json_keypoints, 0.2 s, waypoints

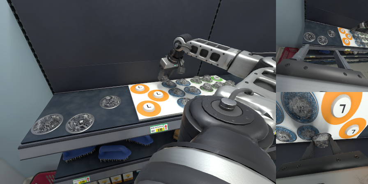R 274 -648 1097, 35 -21 -91, 53 85 1, 47. L 374 -5 1247, 38 -73 -57, -84 -53 12, 83. Base. Head -58 33. Camera 87 -75 1373, 45 -71 -54, -85 -53 0
{"right": {"points": [231.3, -622.3, 1206.2, 255.9, -676.0, 1096.5, 291.4, -619.1, 1097.1]}, "left": {"points": [328.6, 82.7, 1314.9, 330.3, -32.3, 1252.9, 417.2, 22.0, 1240.5]}, "base": [0.0, 0.0, 0.000], "head": [-1.011, 0.576]}

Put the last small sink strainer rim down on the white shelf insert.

{"right": {"points": [194.4, -657.5, 1205.9, 205.1, -717.3, 1098.1, 248.6, -674.8, 1096.0]}, "left": {"points": [328.7, 82.9, 1314.9, 330.4, -32.1, 1252.9, 417.3, 22.2, 1240.5]}}
